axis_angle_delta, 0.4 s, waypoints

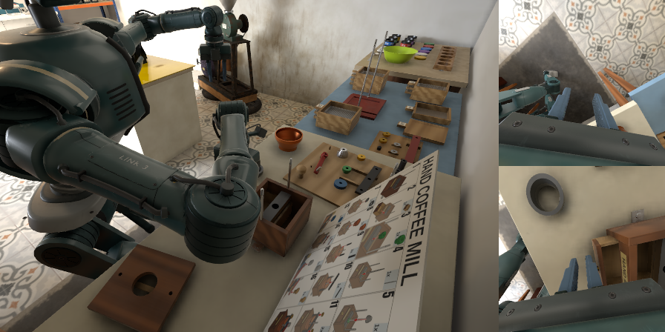R 364 -110 52, 3 -2 -100, 69 -72 4, 15. L 364 385 180, -1 0 -100, 100 -9 -1, 42. Base. Camera 302 -607 512, 14 77 -62, 98 -19 -2

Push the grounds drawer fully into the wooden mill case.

right position: 2.0 -2.1 -1.2; rotation: -0.73 -0.68 0.00 7.3
left position: 0.0 0.0 0.0
base: 0.0 0.0 0.0
